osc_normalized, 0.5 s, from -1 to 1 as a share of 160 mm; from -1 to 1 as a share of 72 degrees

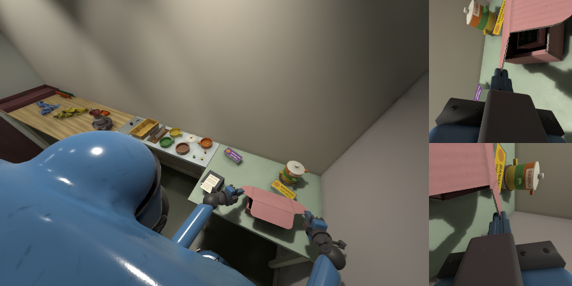R 577 -175 146, 78 31 -54, 49 23 84, 2. L 477 154 145, 82 -32 -48, -53 -9 -84, 2. Base. Camera 94 50 919, 55 43 -72, 61 -79 0

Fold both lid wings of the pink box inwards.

[-0.019, 0.043, 0.040, 0.376, 0.334, -0.163, 1.00, 0.008, -0.053, 0.041, -0.389, 0.163, 0.305, 1.00, 0.002, 0.002, 0.000]
